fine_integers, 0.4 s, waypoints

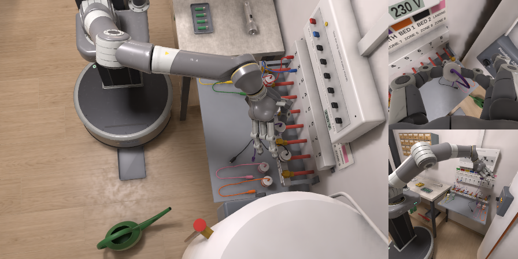R 603 594 419, 45 51 -73, 78 -63 4, 32, tips 0 -32 158, 30 95 177, 0 24 159, -30 94 176. Base. Camera 955 190 1597, -30 9 -95, 11 99 6
60338,59395,41904,-24146,-11700,-9757,3234,0,-3173,15846,3034,9460,17664,0,2390,15928,-3034,9388,17606,0,0,0

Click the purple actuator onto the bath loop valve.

60333,59478,43253,-24151,-11691,-9775,1757,0,-1026,14786,3034,9521,17624,0,-971,13969,-3034,9397,17598,-1,0,-1
